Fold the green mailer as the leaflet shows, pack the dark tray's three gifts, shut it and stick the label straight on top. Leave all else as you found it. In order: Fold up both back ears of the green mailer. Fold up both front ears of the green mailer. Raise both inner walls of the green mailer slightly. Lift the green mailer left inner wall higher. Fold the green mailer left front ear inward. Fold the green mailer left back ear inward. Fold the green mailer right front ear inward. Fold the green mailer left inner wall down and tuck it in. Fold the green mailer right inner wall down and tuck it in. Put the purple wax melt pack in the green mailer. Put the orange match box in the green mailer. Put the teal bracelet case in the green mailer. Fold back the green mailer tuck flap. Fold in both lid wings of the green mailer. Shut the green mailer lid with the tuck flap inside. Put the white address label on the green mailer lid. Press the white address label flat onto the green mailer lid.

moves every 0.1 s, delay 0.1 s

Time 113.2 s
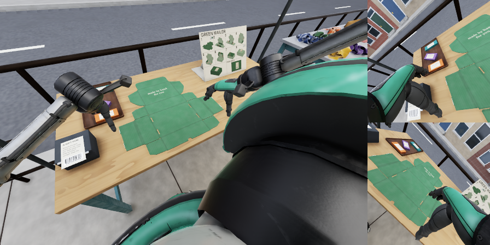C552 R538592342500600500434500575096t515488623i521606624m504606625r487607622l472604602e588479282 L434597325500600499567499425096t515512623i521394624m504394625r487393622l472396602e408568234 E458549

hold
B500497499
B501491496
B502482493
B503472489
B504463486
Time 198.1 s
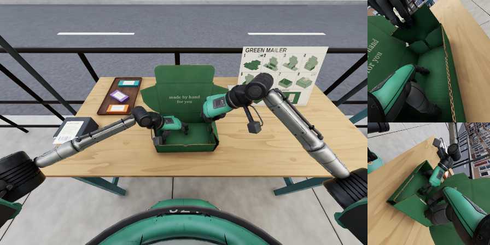C553 R528603329511594531401511504000t514540623i524552625m505555625r490543556l478542551e598583260 L489636329501600501410502457096t515510623i524398626m506392624r490460566l478461559e401578268 E500549

R525498502500500511500t500498500i500502500m500502500 Li500500499m500508502
R527489502500500515500t500498500i500502500m500503500 Lt501494501i500499499m501509502
R531480502500500519500t500494500i500507500m500506500r500499501l500499501e514497474 Li500498498m501509502
R541483502500499521500t501488501i500513500m500511500r500499502e510500470 Li500497498m501510502
R549494501500499521500t501484501i499515500m501515500r500499505l501498505 Li500496497m500511502
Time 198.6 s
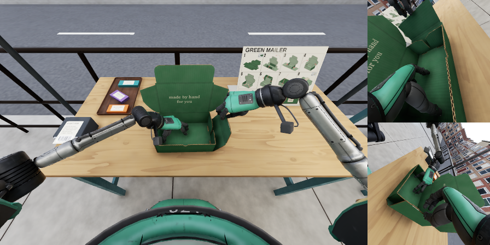C553 R542597329486594532401484504010t513534624i524557625m505560625r490542556l478541551e607580247 L489636329502600501410502457096t515510623i524400626m506393624r490460566l478461559e400578268 E500549

R555503502500499520500t501485501i500517500m501515500r500499504l501499504 Li500494497m500512502
R555511502500499520500r500498506l501498504 Lt500495501i500494497m500512502
R551523502500499518500r500499505l501498503 Li500499500m500512502
R542534502500499515500m501501500r500499505 Li500503502
R522544502500500510500r500500502l500500502 Lm500512502
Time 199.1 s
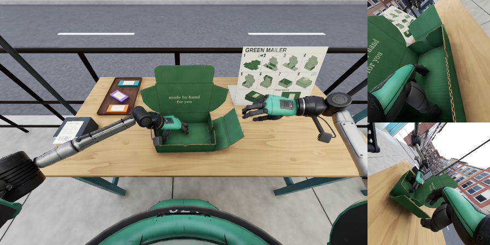C553 R567602329454583533413451502044t514518625i524576625m506577625r490540564l479538557e606584236 L489636329502600501410502457096t515510623i524394624m506396625r490460566l478461559e400578268 E500549

R502550502r500500502 Lm500512502
R482550500r500500501 Lm500512502
R472542500499499499500l500501501 Lt500494501m500513502
R478526500
R491510501
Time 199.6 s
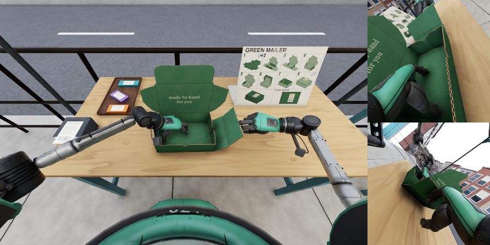C553 R563625329449579532416445501045t515517625i524577625m507577625r490540566l479539559e598591236 L489636329502600501410502457096t515510623i524398625m506396625r490460566l478461559e400578268 E500549

hold
Lm500514502
hold
hold
Lm501515502
R500501502 Lt499494501
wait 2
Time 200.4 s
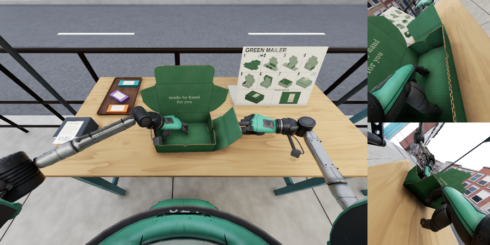C553 R563626330449580532416446502045t515517625i524577625m507577625r490540566l479539559e597591237 L489636329502600502410503457096t515509623i524398625m507399626r490460566l478461559e400578268 E500549

Lm500512501
Lm500511501
R495496501500500501500 Lm500510501
R487490501500500503500
R480485501500500504500 Lm500509501
R478484501500500505500 Lm500508501
R477485501500500505500
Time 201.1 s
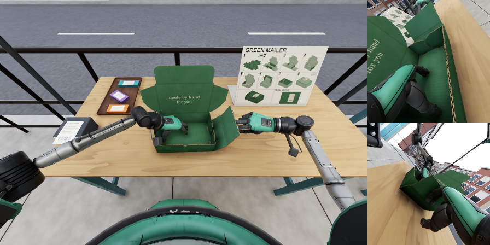C553 R558622330446578532418443501045t515517625i524577625m507577625r490540566l479539559e596592236 L489636329502600502410503457096t515510623i524398625m507400625r490460566l478461559e400578268 E500549

R477486501500500506500 Lm500507501
R476488500500500506500
R475490500500500505500e494505498
R473493500500500505500e493505499 Lm500506502
R473496501500500504500
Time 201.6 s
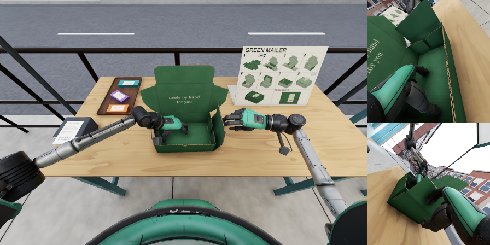C553 R546615329439572533424435501044t515517625i524576625m507576625r490540566l479539559e592595235 L489636329502600501410502457096t515509623i524398625m506400625r490460566l478461559e400578268 E500549

R473499501500500503500 Lm500505502
R473503501i500502501
R479504501500500501500 Lm500505501
R488503501i500503501 Lt500495501m500504501
hold
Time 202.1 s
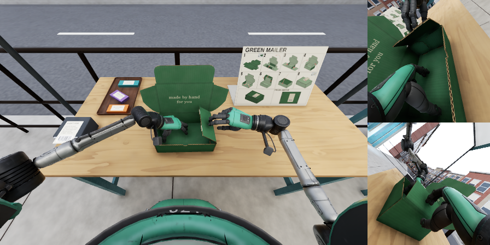C553 R533614329436570532427432501044t515517625i523576626m507577625r490540566l479539559e588597235 L489636329502600502410503457095t515509623i524398625m506400626r490460566l478461559e400578268 E500549

Ri501502500 Lm500503501
Ri501502500
R497503502500500496500t500506500i500494500m500495500
R491507502501501488500i500494500 Lm500502502
R490511502501501482500t500506500m500495500
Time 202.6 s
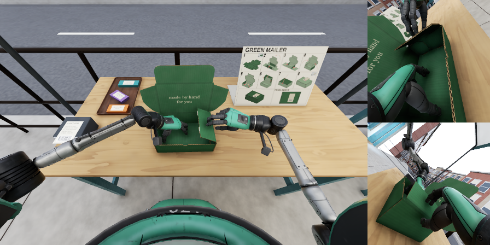C553 R531615329438572533424434501040t515520625i524576626m507574625r490540566l479539559e587597235 L489636329502600501410502457095t515509623i524398625m506399625r490460566l478461559e400578268 E500549

R493512502500501480500t500505500i500493500m500495500
R497513502500500481500t501500500i500493500m500495500 Lm500502501
R498514502500500482500i500498500m500495500 Lt501496501m500501501
R499513502500500485500i500500499m500495500
R501510502499501489500m500498500
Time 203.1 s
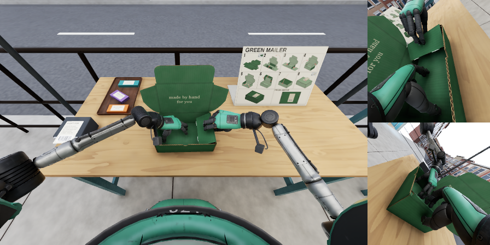C553 R529621330465588534407463501031t515523625i524570626m506567625r490540566l479539559e593594238 L489636329502600501410502457095t515508623i524398625m506399626r490460566l478461559e400578268 E500549

R502507501499501493500t500509498i499493498m500497498r500500499
R503506501r500500498l500500499 Lm500500501
R503506502i500493499r500500497l500500498
R504505502m500496499
R504505501500500500500t501503500i500493499m500495499r500501498
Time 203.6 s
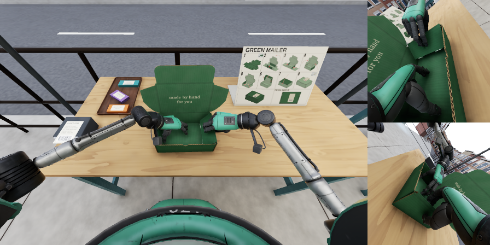C553 R530624330473590533404471502023t515529623i524568625m507567625r490540564l478539558e594593239 L489636329502600501410502457095t515508623i524398625m506399625r490460566l478461559e400578268 E500549

R504506501501500500500t501503500l501501499
R504506501502500500500t501505499i499494499r500501499 Lm499499501
Rt500506499i499494499m499495499r500500499l500501499
Rt500506498m499494498l500500499
Ri499492498m500493498r500500498l500500499
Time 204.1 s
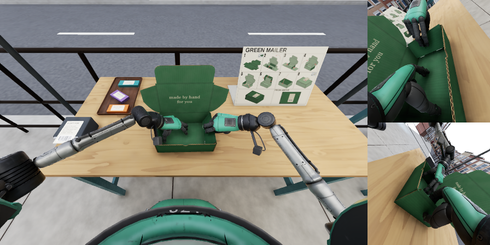C553 R531625330473590536404471501017t515534623i524566625m506566625r490541562l479540556e595593238 L489636329502600501410502457095t515508623i524398625m506398625r490460566l478461559e401578268 E500549

Rt501506498m500492498l500500499
Rt501507498i499491498l500500499
Rt501508498m499492497 Lm500499501
Rt501509497i499491497r499501499l500500499 Lm500498500
Rt501510497i499490497m500491497 Lt501497501
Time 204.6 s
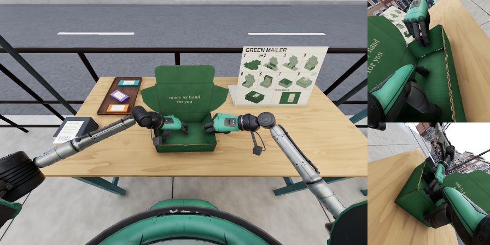C553 R531625330473590535404471501015t515535622i524565625m506565625r490541560l478540555e595593238 L489636329502600501410502457095t515508623i524398625m506398625r490460566l478461559e401578268 E500549

R502505501t502511496m500491496r500501499l500501499
R502508501t502512496i498490497m500490496r500500498l501501498 Lt502497501
R502511501t502513496i498489497r500501498
R502513501t502511496i498490497r500501498l500501498
R502515501t502508497r500501498
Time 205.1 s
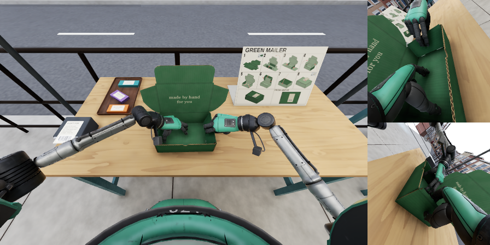C553 R531627330473589536404471501012t514537622i523563625m506564624r490542558l479541553e594593238 L489636329501600501410502457095t515507624i524398625m506398625r490460566l478461559e401578269 E500549

R501516501t503506498i499492498m499491497l500500499 Lm500498501
R501516501t503506498i500493498m499493498l500500499
R501518501r500500499
R501520501i500495499
R501521501t502506499i499496499m500495499
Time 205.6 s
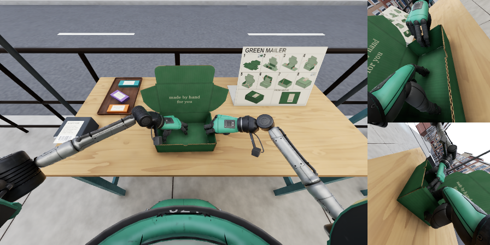C553 R531628331473589538404470501009t514537621i523560624m506561623r490544557l478542551e594594238 L489636329501600501410502457094t514507624i524398625m506398625r490460566l478461559e401578269 E500549

R501521501
Rt502509498i499496499m500495499 Lt503498500
R501519501
hold
Lm501498501
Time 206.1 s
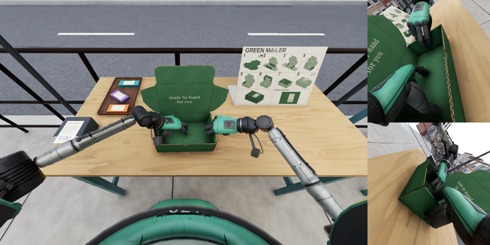C553 R531629331473589538404471501006t513536622i522556623m506558623r490545558l478542551e594594238 L489636329501600501410502457095t514507623i524398625m506397625r490460566l478461559e401578269 E500549

Lt504498501
Lm501499501
hold
R501516501t502505499i500499500m500498499r500499499 L499500499t501492502i500505500m500505500
R501513501t500500499i500499500m500499500r500500501 L499477499t500493501i500510500m500510500
R501509501t500499500i500501500m500501500r500500501 L499454501499499500500i500504500
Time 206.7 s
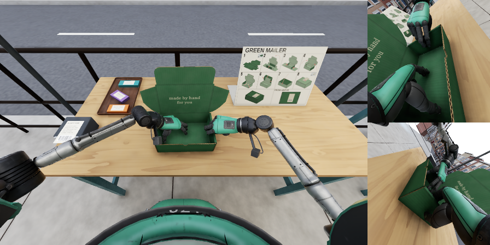C553 R531629330473589538404471501006t513536622i522556623m506558623r490545558l478542551e594594237 L488635329501600501410501457092t516505624i524399626m506397626r490460566l478461559e400578269 E500549

R500506501t500498500i500502500m500502500r500500501 L496443502i500504500m500504500
R500503501i500503500m500502500r500499500 L484450502500497500500t500502500i501500500
R500500502t500497500i500503500m500503500 L467463502500495499500t500493501i500506501m500504500r500500499l501500499
R499494502498500496500t501490501i500511501m500510501r500499502l501498502 L452477501500492499500t500500499i500501500m500502500r500501500l501500500
R499486501498500490500t501483502i501517501m500516501r500496505l500499503 L445487500500491499500t500498500r500500499
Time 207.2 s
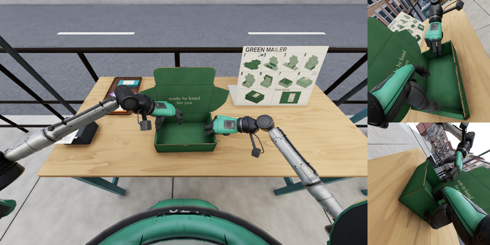C553 R531628329473589536404471501012t513534622i522559624m506561624r490545558l478542551e594594236 L481612328501600501412502453078t515500625i524407626m506407626r490460566l479461559e392569267 E500549

R499478500499500485500t501479502i501521501m500520501r500498504l501498506 L443493499500490500500t500491500i499505500m500505500r500500498l500499499
R499474499500500483500t501483502i501517501m500516501r500497504 L442494499500490500500t500501500i500498500m500500499r500499500l500500501
R502469500499502488500t501489500r500499503l500500502 L442494500500491499500t500493500i500502500m500503500r500500499l500500499
R506464500497505498500t501495500i500505500r500499503l500500502 L442494500501491499500t500505499i500498499m500497500r500500501l500500501
R509467500496509506500 L442494500501490500500t500504499
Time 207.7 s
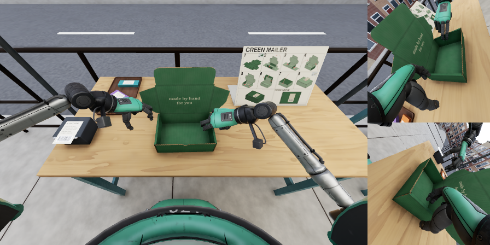C553 R532618329495594535400493503060t515510625i524584625m506584626r490541564l479539557e598589244 L452607328503600502421503439070t515495625i523408626m506411625r490460565l479461559e376553250 E500549

R511476500495512509500l501499502 L443494500500490500500m500497500r500500501
R513483501494514509500 L443494500500490500500
R514486501493514508500m500501500l500500501 L442494500500490499500
R513488501493514507500 L442494500501491499500
R513489501493515507500 L442494500501491500500
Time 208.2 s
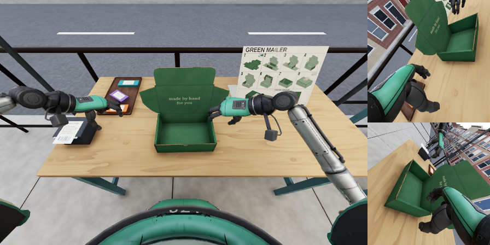C553 R538605329489596527405482525063t515508624i524586625m506585626r490541566l479539559e601588242 L422603328503600504433505426075t515498624i523408625m506408625r490460566l479461559e371533236 E500549

R513489501493515507500 L443494500500490500500
R514489501493515507500 L443494499500490499500
R514489501494515507500 L442494499501490499500
R514489500494515507500 L442493500501490500500
R510491500495511505500 L443493500500491500500
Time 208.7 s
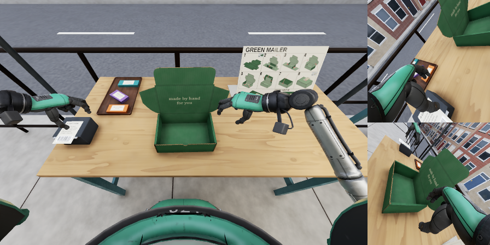C553 R545599329483597519418475551063t515508624i524586625m506586626r490541566l478539559e602588237 L392600328504600506447507415075t515498624i523408625m506408625r490460566l479461559e371522229 E500549

R505496500497506502500 L443494499500491500500
Re497503500 L455496500500492500500
R500500500500500500500 L477498500
L495500500500499500500
hold
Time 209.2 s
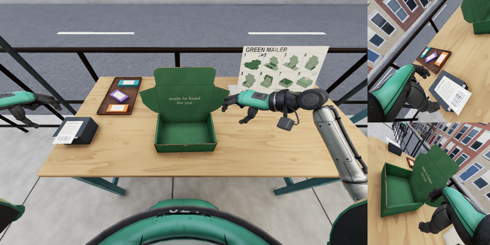C553 R547597329480597517425474561063t515508624i524586625m506586626r490541566l478539559e601588236 L368597328503600507460508409075t515498624i523408625m506408625r490460566l479461559e371522227 E500549

hold
hold
hold
R500500499
R500500499
hold
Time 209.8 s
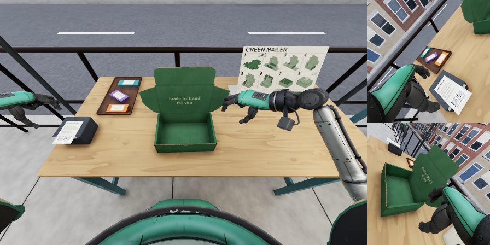C553 R547597329480597517425474561063t515508624i524586625m506586626r490541566l478539559e601588236 L368597328503600507460508409075t515498624i523408625m506408625r490460566l479461559e371522227 E500549

hold
B499501498
B498505491
B496512482
L499500499 B494519471
B491524462
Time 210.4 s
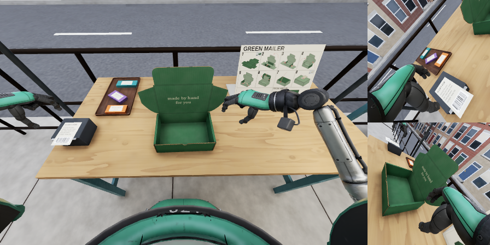C554 R547597329480597517425474561063t515508624i524586625m506586626r490541566l478539559e600588235 L368596328503600507459508409075t515498624i523408625m506408625r490460566l479461559e370522227 E500549

B490529453
B488535446
B487539439
B486543433
B486546428
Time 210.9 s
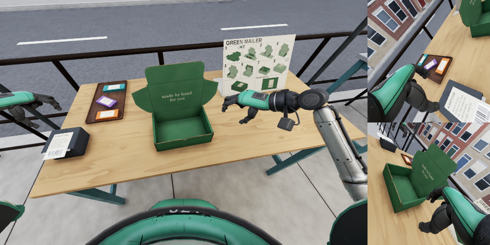C553 R547597329480597517425474561063t515508624i524586625m506586626r490541566l478539559e601588236 L368597328503600507459508409075t515498624i523408625m506408625r490460566l479461559e371522227 E500549

B485548424
B485549423
B485550422
B485549423
B485547425
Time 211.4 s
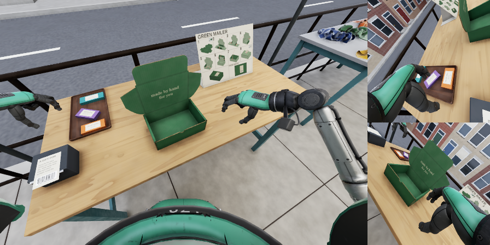C553 R547597329480597517425474561063t515508624i524586625m506586626r490541566l478539559e601588236 L368597328503600507459508409075t515498624i523408625m506408625r490460566l479461559e371522228 E500549

B486545429
B486543433
B487539439
B489534446
B491529454
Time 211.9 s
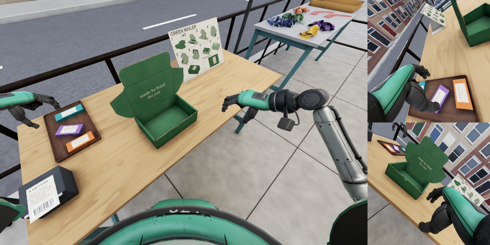C553 R547597329480597517425474561063t515508624i524586625m506586626r490541566l478539559e602588236 L368597328503600507460508409075t515498624i523408625m506408625r490460566l479461559e371522227 E500549

B492523462
B493517472
B495511482
hold
hold
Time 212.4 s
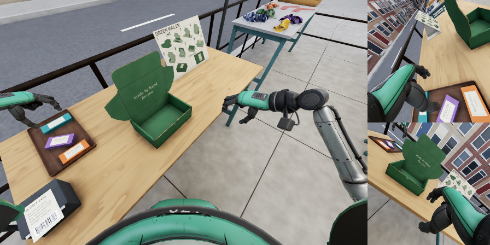C553 R547597329480597517425474561063t515508624i524586625m506586626r490541566l478539559e602588236 L368597328503600507460508409075t515498624i523408625m506408625r490460566l479461559e372522227 E500549

hold
hold
hold
hold
hold
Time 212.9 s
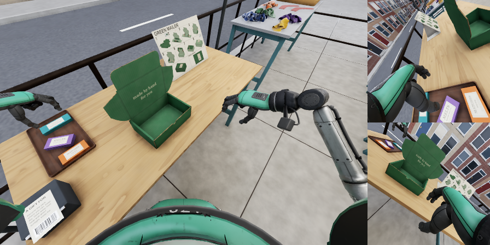C554 R547597329480597517425474561063t515508624i524586625m506586626r490541566l478539559e601588235 L368597328503600507459508409075t515498624i523408625m506408625r490460566l479461559e371522227 E500549

hold
hold
L495508497499492500500
L489517494498484500500
L486522492497480500500
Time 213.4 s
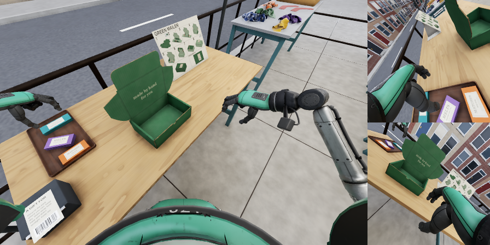C554 R547597329480597517425474561063t515508624i524586625m506586626r490541566l478539559e601588236 L367598328503600507463508407075t515498624i523408625m506408625r490460566l479461559e371521227 E500549

L486521492498479500500
L486522492498479501500
L486522492497479501500
L486524492497480501500
L487526493498481500500
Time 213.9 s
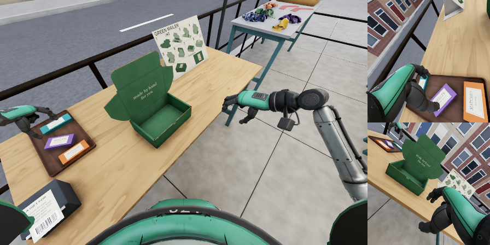C553 R547597329480597517425474561063t515508624i524586625m506586626r490541566l478539559e601588236 L360610323501600503499503400075t515498624i523408625m506408625r490460566l479461559e372517229 E500549

L491529495499486500500e503494526
L495531497499491500500e501504521
L496531497499494500500e496518509
L497522498499496500500e496519500
L497509499500498500500
